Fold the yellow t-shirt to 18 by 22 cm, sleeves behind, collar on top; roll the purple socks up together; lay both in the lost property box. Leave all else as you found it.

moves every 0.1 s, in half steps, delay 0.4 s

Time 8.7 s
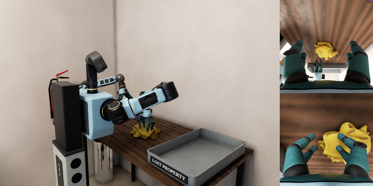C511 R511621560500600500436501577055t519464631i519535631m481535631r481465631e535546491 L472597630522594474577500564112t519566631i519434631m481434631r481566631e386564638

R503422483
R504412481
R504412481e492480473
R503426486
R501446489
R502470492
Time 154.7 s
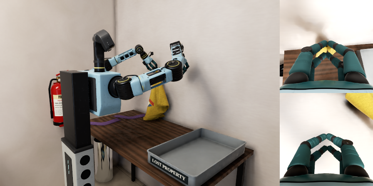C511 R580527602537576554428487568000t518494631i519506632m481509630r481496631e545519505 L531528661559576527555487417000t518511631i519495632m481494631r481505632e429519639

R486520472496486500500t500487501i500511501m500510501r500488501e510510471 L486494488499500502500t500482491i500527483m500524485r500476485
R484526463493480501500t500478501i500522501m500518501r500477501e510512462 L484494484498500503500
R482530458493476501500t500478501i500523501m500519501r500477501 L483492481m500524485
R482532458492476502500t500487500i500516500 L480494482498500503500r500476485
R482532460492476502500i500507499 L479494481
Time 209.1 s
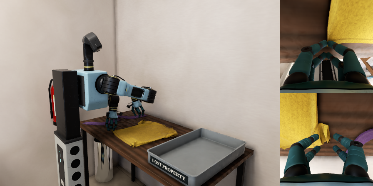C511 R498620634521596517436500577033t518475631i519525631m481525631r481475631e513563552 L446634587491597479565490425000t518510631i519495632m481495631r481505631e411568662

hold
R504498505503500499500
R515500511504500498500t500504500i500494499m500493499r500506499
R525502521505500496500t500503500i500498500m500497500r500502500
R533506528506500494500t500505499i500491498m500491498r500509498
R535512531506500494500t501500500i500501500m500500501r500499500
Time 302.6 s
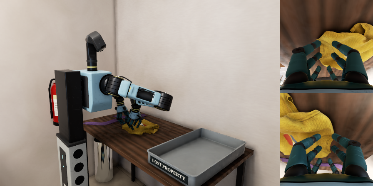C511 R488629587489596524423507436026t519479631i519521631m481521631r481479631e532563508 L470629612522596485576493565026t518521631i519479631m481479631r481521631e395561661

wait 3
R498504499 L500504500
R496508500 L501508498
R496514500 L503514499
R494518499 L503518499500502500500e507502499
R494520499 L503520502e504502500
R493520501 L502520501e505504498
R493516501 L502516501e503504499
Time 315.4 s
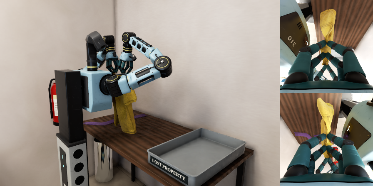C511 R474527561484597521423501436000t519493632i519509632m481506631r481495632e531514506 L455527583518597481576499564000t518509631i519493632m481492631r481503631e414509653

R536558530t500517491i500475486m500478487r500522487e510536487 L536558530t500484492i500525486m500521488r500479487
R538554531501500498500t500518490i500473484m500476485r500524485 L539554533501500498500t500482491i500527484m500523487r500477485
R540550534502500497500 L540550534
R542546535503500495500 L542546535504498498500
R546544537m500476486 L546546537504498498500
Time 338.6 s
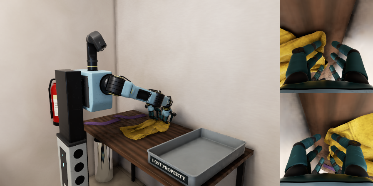C511 R557632630511589543429538441024t518479631i519520631m481520631r481480631e524565536 L538632652544590503571463560024t518520631i519480631m481481631r481520631e440562640

R508500507502500497500t500499500i500502500m500502500r500498500 L508498507503500495500t500502500i500498500m500497500r500502500
R515498513504500493500 L515496513507500492500
R514482512504500493500r500498500 L513478510507500492500m500498500r500502500
R503458502t500499500 L502458501
R489440491501502498500m500501500e524472477 L489438491501502498500
R478434483498504503500 L478432485498504503500
R469444473497514510500 L469442485500508509500
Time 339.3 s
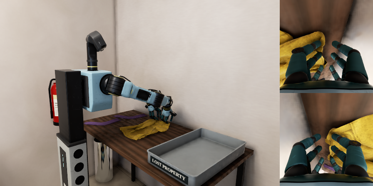C511 R558632631512589544429539441026t518479631i519521631m481521631r481479631e523565537 L539632654546589505570460559027t518522631i519479631m481479631r481521631e441562639

R461460467494524515500 L466458487502514513500
R455472458492530518500 L462470494504520514500
R449478453492532518500 L457476499505522516500
R443480447494530519500 L453480506505520516500
R439484445494530519500 L450482506503520515500
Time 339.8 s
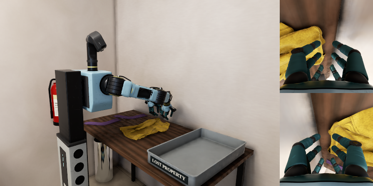C511 R556622630514589544428539443027t518478631i519522631m481522631r481478631e528560532 L538621653546589505571459557028t518522631i519478631m481478631r481522631e437557645

R439486442493528517500 L450484511504518514500
R439490442493528517500 L450486511504518514500
R438492444493528517500 L450490511504518514500
R438492444492528518500e507494467 L451490509504518514500
R438494444492528518500 L452492507504518514500
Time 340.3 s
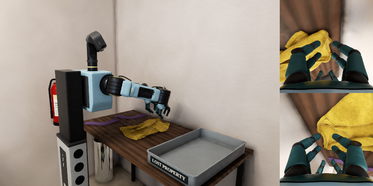C511 R546617619512592537412527460028t518478631i519522631m481522631r481478631e532558523 L529616653537593502583466545028t518522631i519478631m481478631r481522631e432554650

R438496444492530518500 L454492504504520514500
R436498447493532517500 L454494499504520514500
R435498449491534516500 L455494498503520511500
R432500454492534514500 L457496494504520509500
R431500459493536512500 L457496494502520508500
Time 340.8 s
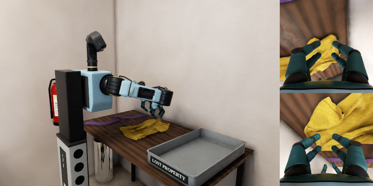C511 R533615607508595530403515479028t518478631i519522631m481522631r481478631e534557514 L518614655528596501591473532028t518522631i519478631m481478631r481522631e426551654

R427500466493536512500 L458496492502520508500
R425500469493538512500 L458496492503520506500
R422502472493538512500 L459496491502520505500
R419502477493536512500 L459496491502520505500
R419502481494536510500 L459496491502520505500
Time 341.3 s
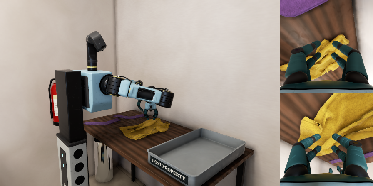C511 R519614596505597524400504504028t518478631i519522631m481522631r481478631e534558508 L509613654521598500596480517028t518522631i519478631m481478631r481522631e421550657

R418504483494536510500 L460496489503520506500e479488509
R418504486494536510500 L461498487503518506500
R417506488494534510500 L462498485502518508500
R417506492494534510500e487520543 L463498484501518507500
R419506493494532510500 L465498485502518505500
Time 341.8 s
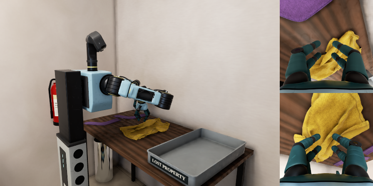C511 R503615590503598519405497532028t518478631i519522631m481522631r481478631e533562510 L500612652516599499599484501028t518522631i519478631m481478631r481522631e415549660

R434506495495528509500 L473498487502516505500
R452504496496520507500 L481498489502512504500
R474502497
L494500494
R497500498
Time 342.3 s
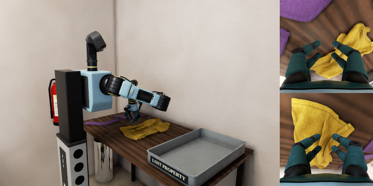C511 R485616588500599514418492556028t518478631i519522631m481522631r481478631e530566519 L492612650512599499599488487028t518522631i519478631m481478631r481522631e410547662

hold
hold
hold
hold
R501500498
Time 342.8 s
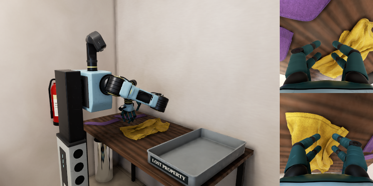C511 R479617587498599512423491563028t518478631i519522631m481522631r481478631e528568522 L490612648510599499598490482028t518522631i519478631m481478631r481522631e409547662

L501498498
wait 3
L501500498500508500500m500501500r500499500
L504502500502516501500t500496499i500507498m500508498r500493498
L508504502501526503500t501500500i500501500m500501500r500499500
L510508503502534504500t500494499i500509498m500509498r500492498
L514510503502540504500t500501501i500498501m500499501r500501501
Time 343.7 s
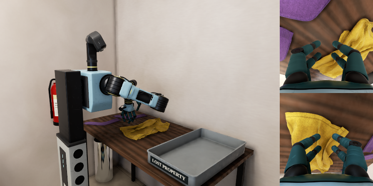C511 R479617587498599512423491563028t518478631i519522631m481522631r481478631e528568522 L490612648510600499598490482028t518522631i519478631m481478631r481522631e409547662

L515514502502542504500t500496499i500505499m500506498r500494499
L518516501502542504500t500501501i500496501m500496501r500504501
L518520501503540502500r500503501
L520522502503540502500
L520524502503542502500t500501500
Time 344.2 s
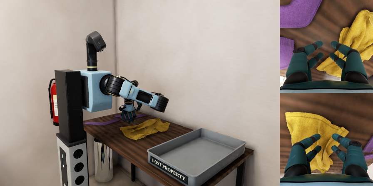C511 R479617587498599512423491563028t518478631i519522631m481522631r481478631e528568522 L492614649507600498591493460020t518519631i519483630m481484630r481517630e412548661

L521524500502542504500
L521526500502542504500
L522528498502542504500
L522530498503542502500
L523532499503542502500
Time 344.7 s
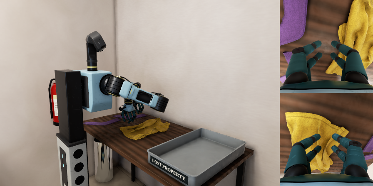C511 R479617587498599512423491563028t518478631i519522631m481522631r481478631e528568522 L496619650504600498574496433024t518520631i519480631m481481631r481519631e418549659

R498500499 L523532499503540502500
L527534501502536501500
L528540500499534502500
L527544497499530502500
L526542491500526500500
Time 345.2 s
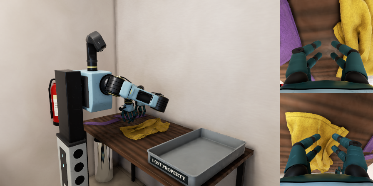C511 R479617587498599512423491563028t518478631i519522631m481522631r481478631e528568522 L502626650500600499549499413024t518520631i519480631m481481631r481520631e426552654

L520532486500516500500
L513520485
L506510490
L503504495501500498500
hold
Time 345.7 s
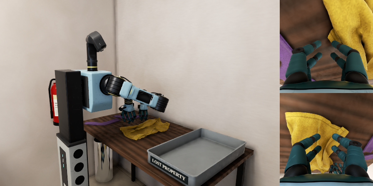C511 R479617587498599512423491563028t518478631i519522631m481522631r481478631e528568522 L508635650498600499528499404024t518520631i519480631m481481631r481520631e434557647

hold
hold
L497498498
hold
L497502498
L498506499
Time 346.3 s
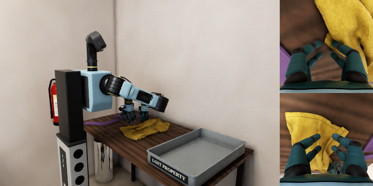C511 R479617587498599512423491563028t518478631i519522631m481522631r481478631e528568522 L509637649498600499526499403024t518520631i519480631m481481631r481520631e437559644

L498508499
L498508499
L498508499
L497508498
L498498499
hold
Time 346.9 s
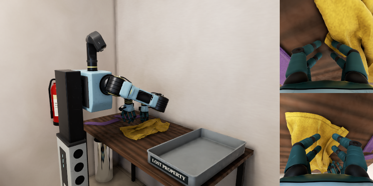C511 R479617587498599512423491563028t518478631i519522631m481522631r481478631e528568522 L509638649498600499526499403024t518520631i519480631m481481631r481520631e437559644

hold
hold
hold
hold
L497500498m500501500r500499500
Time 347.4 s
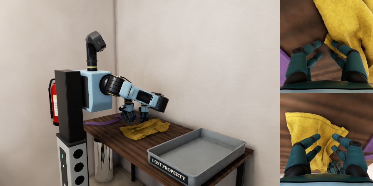C511 R479617587498599512423491563028t518478631i519522631m481522631r481478631e528568522 L509638648499600499526499403024t518520631i519480631m481481631r481520631e437560644

Lt500496500i500504500m500505500r500495500
hold
Lt500495500i500504500m500505500r500495500
Lt500495500i500504500m500505500r500495500
Li500504500m500505500r500495500
Lt500496500i500504500m500505500r500495500
L498502499t500496500i500504500m500505500r500495500
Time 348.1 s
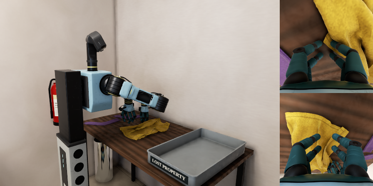C511 R479617587498599512423491563028t518478631i519522631m481522631r481478631e528568522 L509638648499600499526499403018t518517631i519483631m481484631r481516631e437560644

Lt500496500i500504500m500505500r500495500
Lt500496500i500504500m500505500r500495500
Lt500496500i500504500m500505500r500495500
L497504501t500496501i500504501m500505500r500494500
Lt500496500i500504500m500506499r500494499
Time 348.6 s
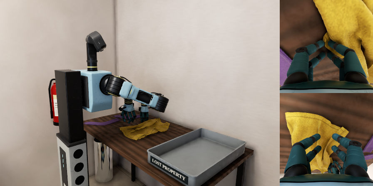C511 R479617587498599512423491563028t518478631i519522631m481522631r481478631e528568522 L509638648499600499526499403007t518511631i519488631m481491631r481509631e437560644

Lt500501500i500505500m500507499r500493499
L497504501i500507499
Li500507499
Li500508499r500494498
Lt500496499i500508496m500511495r500489495
Lt500490496i500517491m500520490r500479489
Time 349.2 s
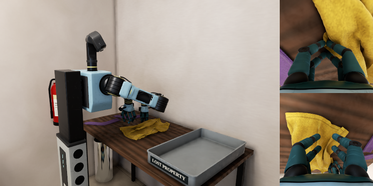C511 R479617587498599512423491563028t518478631i519522631m481522631r481478631e528568522 L510638648499600499526499403000t518507631i519491632m481494633r481506633e437560644

L497502498t500484492i500525485m500528483r500472483
L497502498t500484492i500526484m500529482r500471482
hold
Lm500528482
L497504498
hold
L498502499
hold
L499504497
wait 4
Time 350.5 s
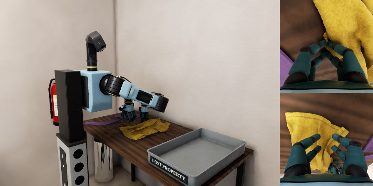C511 R479617587498599512423491563028t518478631i519522631m481522631r481478631e528568522 L510638648499600499526499403000t518507630i519493632m481495633r481505633e437560644

hold
hold
L498502496
hold
hold
L498504499
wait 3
L493498505499498497500
L487494511500498496500
L477486519499496493500
L470478524499494490500
